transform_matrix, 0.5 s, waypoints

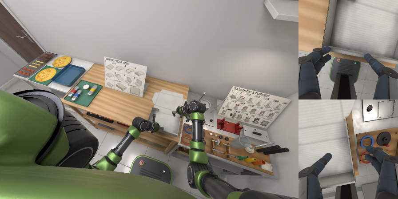R 517 -100 932, 10 -10 -99, -7 -99 9, 83, tips 0 -50 145, 12 51 147, -12 49 146. L 381 75 910, 32 0 -95, 11 -99 4, 83, tips 0 49 146, 12 -51 145, -12 -51 147. Base. Camera 95 22 1737, 52 17 -84, 32 -95 0
right matrix: 0.993 -0.072 0.098 0.517 -0.062 -0.993 -0.099 -0.100 0.105 0.092 -0.990 0.932; gripper: 0.083; thumb: 0.000 -0.050 0.145; index: 0.012 0.051 0.147; middle: -0.012 0.049 0.146
left matrix: 0.941 0.110 0.321 0.381 0.117 -0.993 -0.003 0.075 0.318 0.041 -0.947 0.910; gripper: 0.083; thumb: 0.000 0.049 0.146; index: 0.012 -0.051 0.145; middle: -0.012 -0.051 0.147
base: 0.000 0.000 0.000

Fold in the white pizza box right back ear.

right matrix: 0.976 -0.049 0.212 0.589 -0.022 -0.991 -0.131 -0.106 0.217 0.123 -0.968 0.933; gripper: 0.066; thumb: 0.000 -0.041 0.145; index: 0.012 0.041 0.147; middle: -0.012 0.040 0.147
left matrix: 0.945 0.108 0.308 0.380 0.115 -0.993 -0.004 0.076 0.306 0.040 -0.951 0.899; gripper: 0.086; thumb: 0.000 0.051 0.145; index: 0.012 -0.051 0.147; middle: -0.012 -0.050 0.147
